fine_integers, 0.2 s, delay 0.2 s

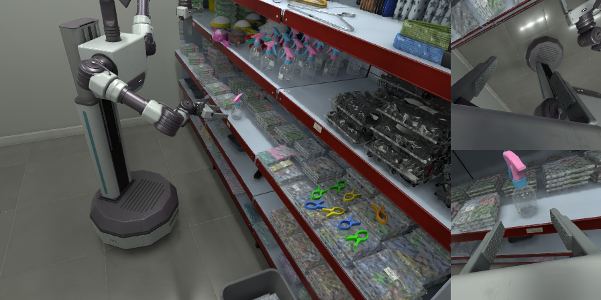R 499 221 816, 68 66 -31, 70 -71 0, 87. L 251 349 1166, 0 0 -100, 0 -100 0, 104. Camera 879 -1138 1592, -20 78 -59, 96 28 4
49938,22116,81618,-20696,-8490,-15071,8666,25093,34915,116624,31408,-14,-14,10400

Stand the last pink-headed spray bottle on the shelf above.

52570,24534,81069,-20701,-8486,-15071,8666,25086,34915,116623,31416,-15,1,10400
